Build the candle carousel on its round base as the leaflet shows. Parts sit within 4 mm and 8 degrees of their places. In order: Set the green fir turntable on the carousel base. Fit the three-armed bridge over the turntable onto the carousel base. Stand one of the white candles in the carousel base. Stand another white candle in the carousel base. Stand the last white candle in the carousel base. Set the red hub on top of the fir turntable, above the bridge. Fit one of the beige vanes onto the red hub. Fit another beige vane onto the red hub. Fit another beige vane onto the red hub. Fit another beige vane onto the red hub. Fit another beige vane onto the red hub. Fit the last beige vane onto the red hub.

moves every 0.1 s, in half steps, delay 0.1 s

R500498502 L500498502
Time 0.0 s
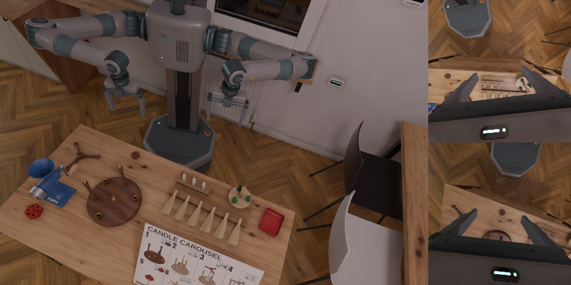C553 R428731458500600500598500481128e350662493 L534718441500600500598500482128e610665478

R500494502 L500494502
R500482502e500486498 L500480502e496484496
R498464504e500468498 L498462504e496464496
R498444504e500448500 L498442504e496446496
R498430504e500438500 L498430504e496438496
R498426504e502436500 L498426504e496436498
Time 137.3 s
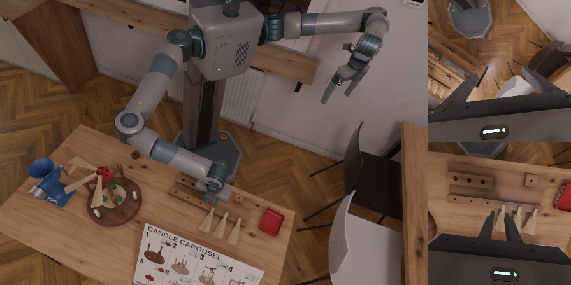C553 R525767366502600505591501459028e447684400 L655695463500600500590500543128e693642537

R512552499
R504536500
R500520500500500500500
R498510502
R498504502
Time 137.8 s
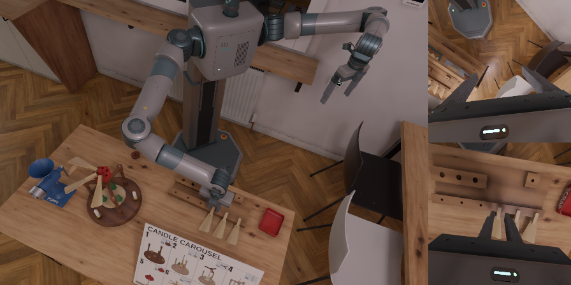C553 R528776366502600504592500461028e452689399 L654695463500600500590500543128e693642537

hold
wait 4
R498498500
R496498500
hold
hold
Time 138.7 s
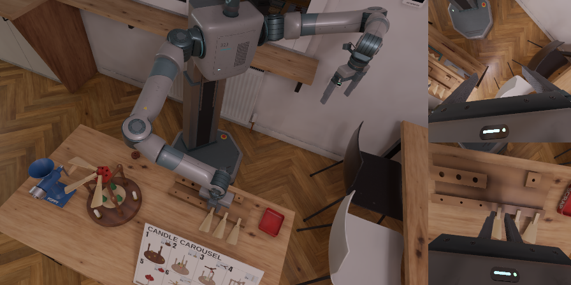C553 R528777366502600505592500461028e452690399 L655695463500600500590500543128e693642537

hold
R498508504
R496518504e504504500
R496532504
R496540502498500500500
R498538502
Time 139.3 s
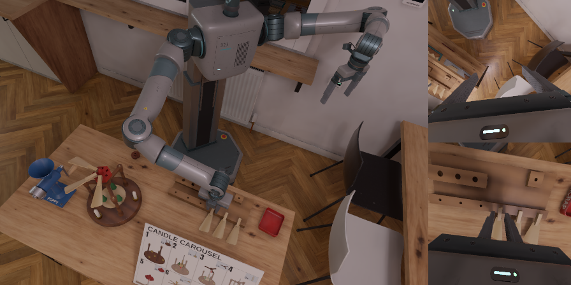C553 R527780366502600505592500460028e452690399 L654695463500600500590500543128e693642537

R498530502
hold
hold
hold
hold
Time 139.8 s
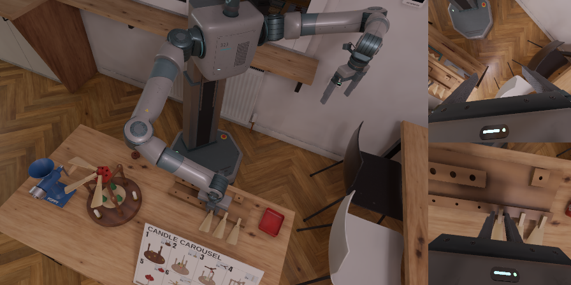C553 R527785366502600504592500460028e452693400 L654695463500600500590500543128e693642537

R500500502500500500480
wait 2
R498498502
hold
R498488502500500500496
R498474502
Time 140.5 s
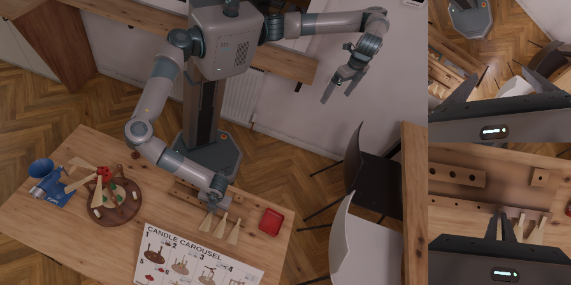C553 R527785366502600504592500460011e453693399 L655695463500600500590500543128e693642537

R494448502
R488422503500504500500
R467396508500514500500
R445376510500530500500
R418368518500554500500
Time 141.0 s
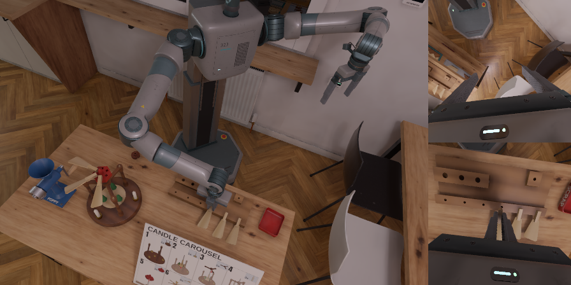C553 R526775366502600504591500459011e449688400 L655695463500600500590500543128e693642537

R398364521500578500500
R384366523500598502500e388434546
R374370525500610502500
R370374526502616502500
R364380528502620502500
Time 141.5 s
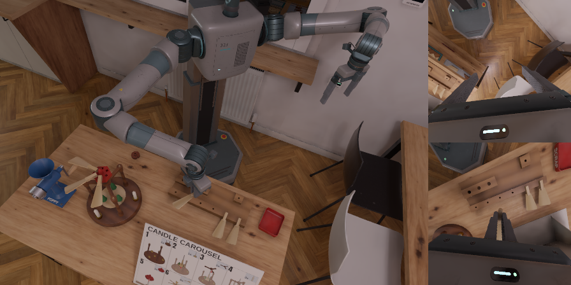C553 R504747370503600501553499415011e429676407 L654695463500600500590500543128e693642537

R359386530502620502500
R355392529502620504500
R349398531502620504500
R345404531502620504500
R341414532502620502500
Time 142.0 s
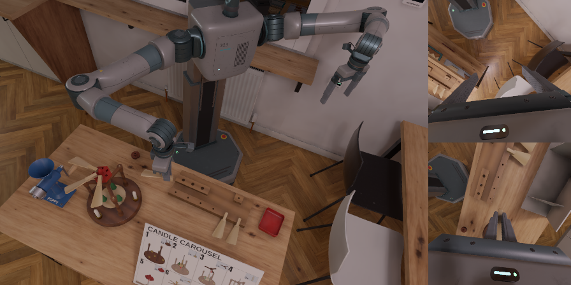C553 R480727375503600499483500401011e408668423 L654695463500600500590500543128e693642537

R337422534502620502500
R333434536502622502500
R331444536502618502500
R337458536502606502500
R345472533502590502500
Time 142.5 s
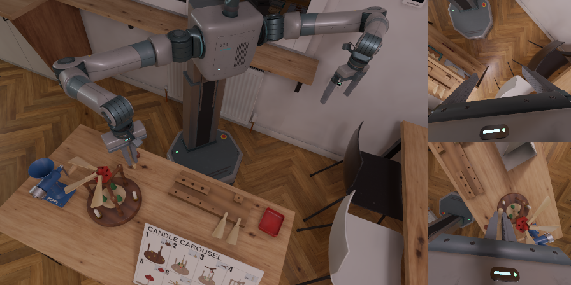C553 R448713381501600499417501445011e391667443 L654695463500600500590500543128e693642537

R363490530502568502500
R386506526502546502500
R414526520502528502500
R439540514500516502500
R465550509e490510527 Le500500496
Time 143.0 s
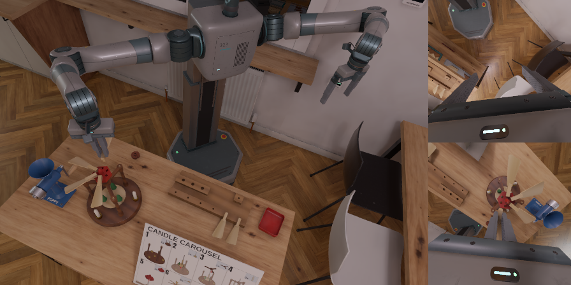C553 R420712387501600500401501489011e383668459 L654695463500600500590500543128e693642537

R483552507
R496544504
R500534502
R500520504
R500510504
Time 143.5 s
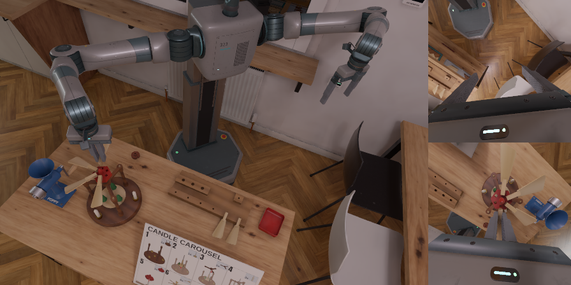C553 R417721387500600500400500492011e381669463 L654695463500600500590500543128e693642537

hold
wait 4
R502496502
R504496502
hold
hold
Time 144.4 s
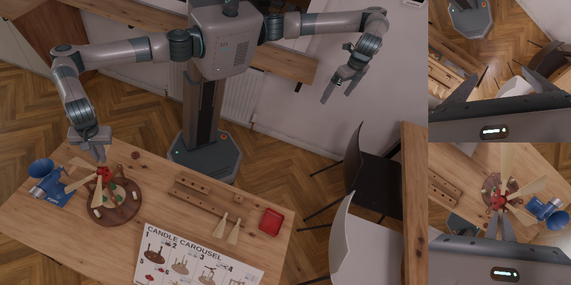C553 R417722387500600500400500491011e381669463 L654695463500600500590500543128e693642537

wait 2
R500498502
R500500500
R500502498500498500500
R500502496
R498504496
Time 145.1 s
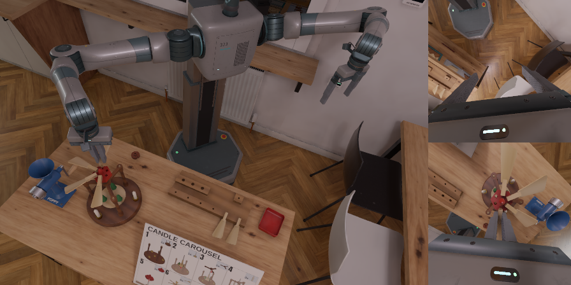C553 R417723387500600500400500491011e381669463 L654695463500600500590500543128e693642537

R500506498500498500500
R500510500
R502510502
R500512502
R500510504
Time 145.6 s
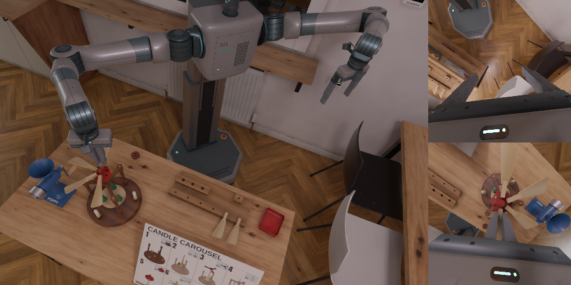C553 R417725386500600500400500490011e382669463 L654695463500600500590500543128e693642537

R500512504
R502512504
R502512502
R500512502
R500508502
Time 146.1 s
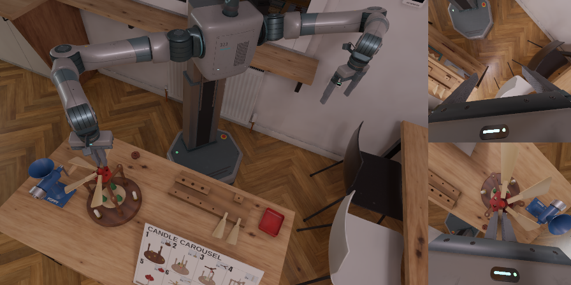C553 R417727386500600500400500490011e381669463 L654695463500600500590500543128e693642537

hold
R500498502
R500498502
hold
hold
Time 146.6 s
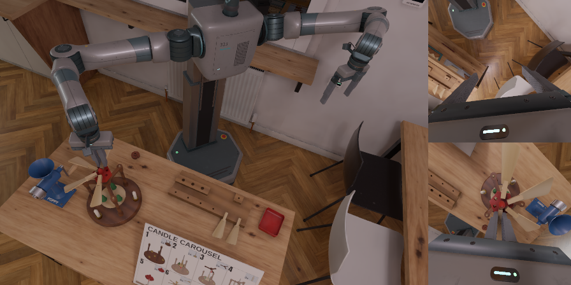C553 R417728386500600500400500490011e381669463 L654695463500600500590500543128e693642537

hold
hold
R500498504500500500517
hold
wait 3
R502490502
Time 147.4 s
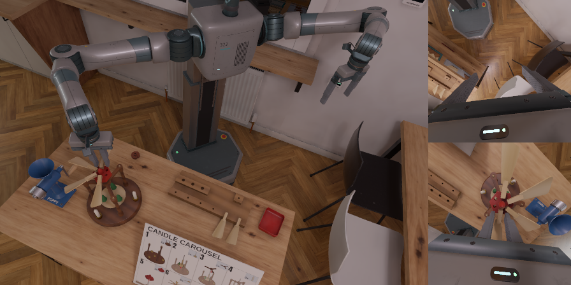C553 R417728386500600500400500490028e381669463 L654695463500600500590500543128e693642537

R502480502
R502462502
R502444504
R508436503
R516440499500498500500
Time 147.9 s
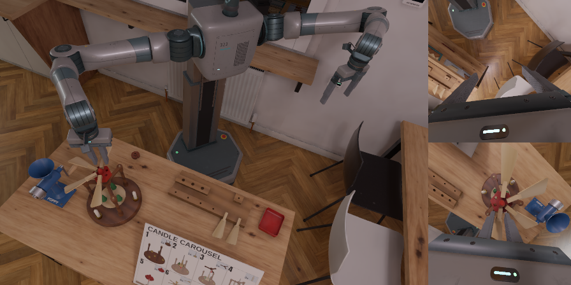C553 R417722386500600500400500490028e382669463 L654695463500600500590500543128e693642537

R538454495500494500500
R561470488500488500500
R594490483500474500500
R622510477500456500500
R644530473498434500500
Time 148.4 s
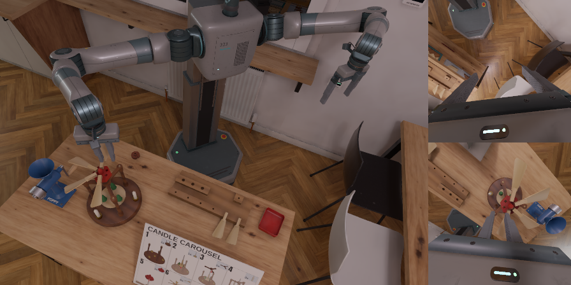C553 R427716384500600500402500482028e384668456 L654695463500600500590500543128e693642537

R657544471498414500500
R661554472498398498500
R663560472498390498500
R661564470498386496500e580504396 Le500502498
R661566470498386496500
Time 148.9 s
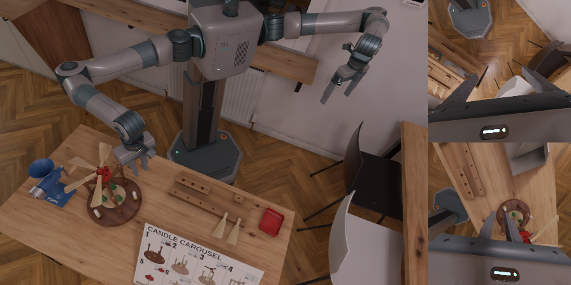C553 R457725377500600500430500429028e395668438 L654695463500600500590500543128e693642537

R661566470498386496500
R661568472498386496500
R661570472498386496500
R659570472498386496500
R659572472500386496500e631530411
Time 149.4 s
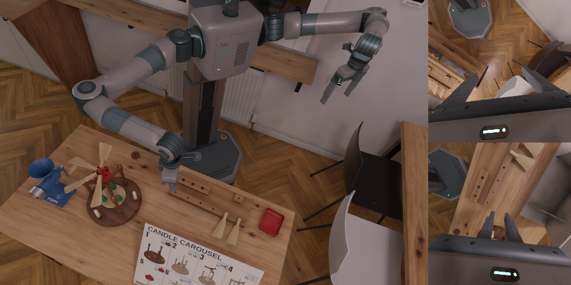C553 R489739371502600501500501400028e413670418 L654695463500600500590500543128e693642537

R659572472500386496500e638530418
R657574471500386496500e644534426
R655576471500388496500e649536435
R648580473500398496500
R638582474498414498500
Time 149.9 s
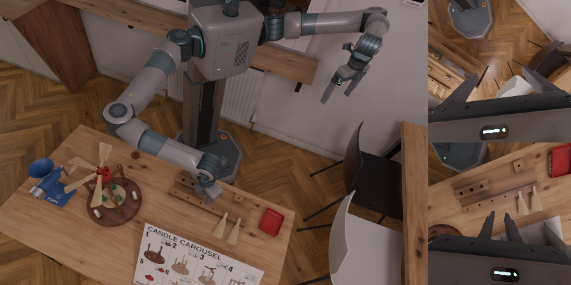C553 R519754364503600504570501428028e439676402 L654695463500600500590500543128e693642537

R620584479498436498500
R598582483498456498500
R567576487498474498500
R539568493
R518554497
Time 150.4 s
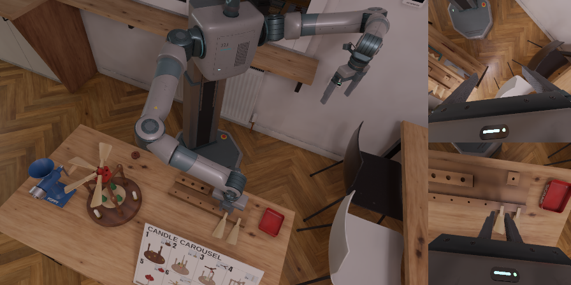C553 R541770360502600505591501459028e464685395 L655695463500600500590500543128e693642537

R506540500
R500526500
hold
R498506502500500500500
hold
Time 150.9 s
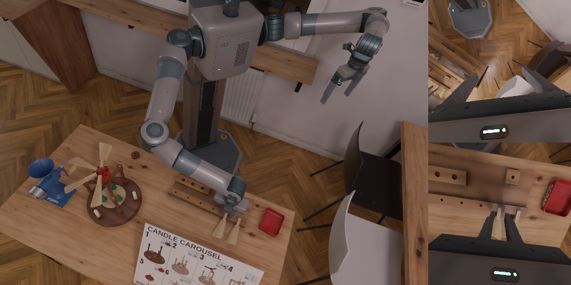C553 R542777360502600505592500460028e467690396 L655695463500600500590500543128e693642537

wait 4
R498498500
R496498500
hold
hold
hold
R498500502
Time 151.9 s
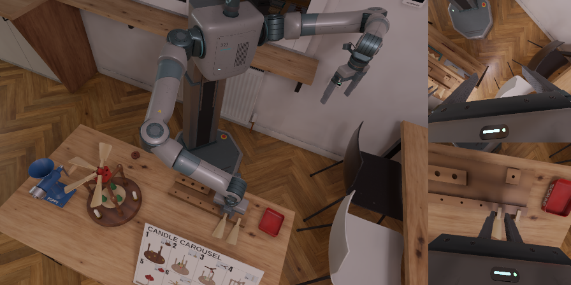C553 R542777359502600505592500460028e467690396 L655695463500600500590500543128e693642537

R498508502
R496518502498502500500
R496530502
R496540502
R496538500
R498530502
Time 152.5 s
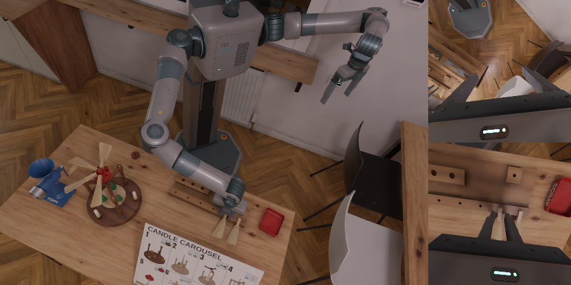C553 R541781359502600504591500460028e467692396 L655695463500600500590500543128e693642537

R498516500
R498508502
R498502502
hold
hold
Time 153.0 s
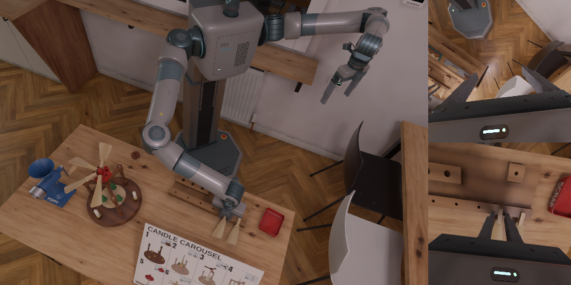C553 R541785359502600504591500460028e468694396 L655695463500600500590500543128e693642537

R498498502500500500480
hold
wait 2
R498496502500500500497
R498486502500500500504
R498472502
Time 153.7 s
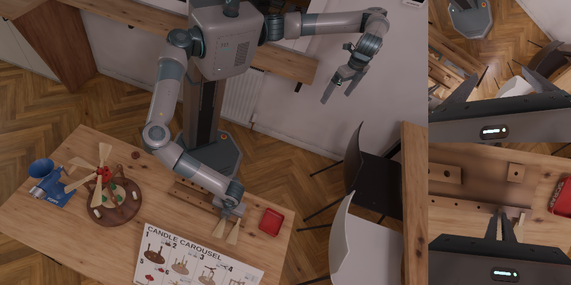C553 R541785359502600504591500460011e468694396 L655695463500600500590500543128e693642537

R498446502
R494420502500504500500
R484388503500518500500
R469362508500536500500
R449346512500564500500
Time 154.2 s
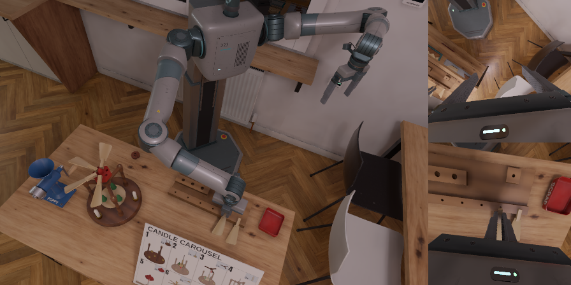C553 R540775359502600504591500457011e465689396 L655695463500600500590500543128e693642537

R429340517500590502500
R408346519500616502500e404426519
R392352522502634502500e398428527
R380362525502644502500e389434536
R370370526502648502500e386440546
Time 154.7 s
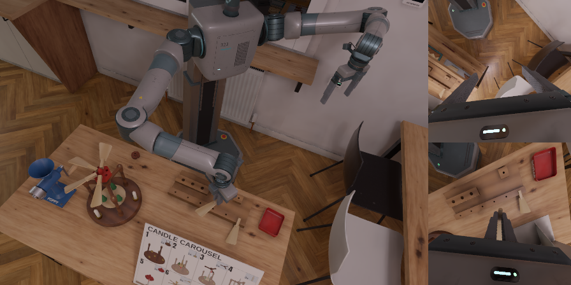C553 R529748362503600501559499419011e448674398 L654695463500600500590500543128e693642537

R364378528502650502500
R357382530502650502500
R353390531502650502500
R347396533502650502500
R345402535502652502500
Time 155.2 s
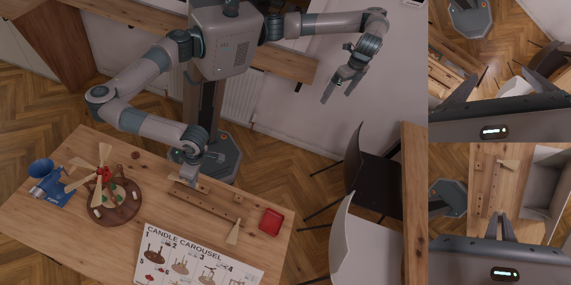C553 R501721367503600498455500411011e425664409 L654695463500600500590500543128e693642537

R341406534502652502500e406476577
R337416536504652502500
R333428536504650502500
R335448538504644500500
R339468536502636500500
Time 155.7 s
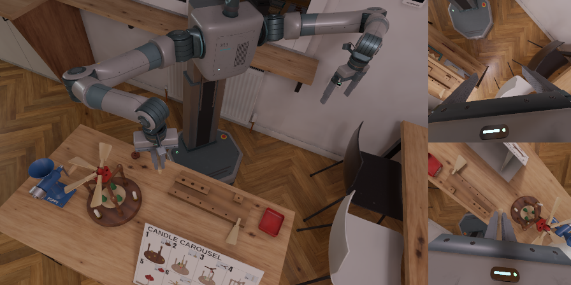C553 R470704374501600498400500492011e406660425 L654695463500600500590500543128e693643537

R353494533502620500500
R365518530502604500500
R376544529502584502500
R382562527502568502500
R400572523500548502500
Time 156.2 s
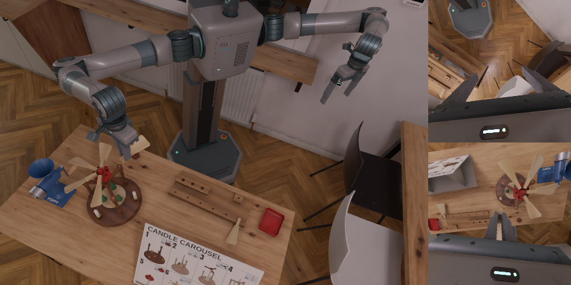C553 R442703380500600500425501566011e392665443 L654695463500600500590500543128e693643537

R420574520500532500500
R449570512
R473562508500508500500
R492548503
R498536504
